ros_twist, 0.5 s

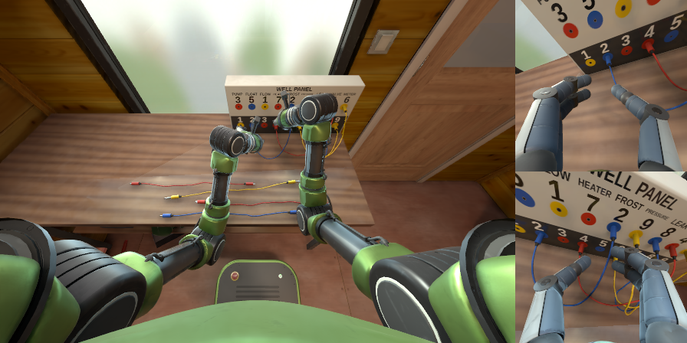R 662 -119 194, 80 -11 -59, 15 -91 37, 29, tips 0 -23 146, 12 22 147, -12 23 146. L 610 35 148, 84 8 -53, -15 -91 -38, 29, tips 0 24 145, 12 -22 147, -12 -22 146. Base. Head 0 56. Camera 105 0 638, 55 0 -83, 0 -100 0

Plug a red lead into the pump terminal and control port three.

right_twist: {linear: {x: -0.231, y: -0.030, z: -0.115}, angular: {x: 0.02, y: 0.14, z: -0.83}}
right_gripper: {position: 0.029}
right_thumb: {thumb_x: 0.000, thumb_y: 0.000, thumb_z: 0.000}
right_index: {index_x: 0.000, index_y: 0.000, index_z: 0.000}
right_middle: {middle_x: 0.000, middle_y: 0.000, middle_z: 0.000}
left_twist: {linear: {x: -0.135, y: 0.101, z: -0.037}, angular: {x: -0.06, y: 0.13, z: 0.76}}
left_gripper: {position: 0.029}
left_thumb: {thumb_x: 0.000, thumb_y: 0.000, thumb_z: 0.000}
left_index: {index_x: 0.000, index_y: 0.000, index_z: 0.000}
left_middle: {middle_x: 0.000, middle_y: 0.000, middle_z: 0.000}
cmd_vel: {linear: {x: 0.000, y: 0.000}, angular: {z: 0.000}}
head: {pan: 0.00, tilt: 0.00}
